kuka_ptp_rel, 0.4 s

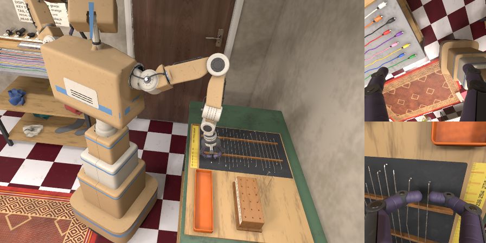R joints 139 51 109 124 29 -16 -11, 94 -612 43, 8 -22 -97, -39 89 -24, 10, tips 0 -13 130, 0 13 130. L joints -21 132 18 104 -70 34 -145, 349 467 245, 0 0 -100, -1 -100 0, 126, tips 0 75 146, 0 -74 147. Torso joints 541. Base. Camera -744 -770 1030, 68 28 -68, 46 -88 9

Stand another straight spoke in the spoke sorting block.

R: PTP_REL {A1 -0.09, A2 0.17, A3 0.12, A4 0.09, A5 0.17, A6 -0.37, A7 -0.09}
R: GRIP(9.8)
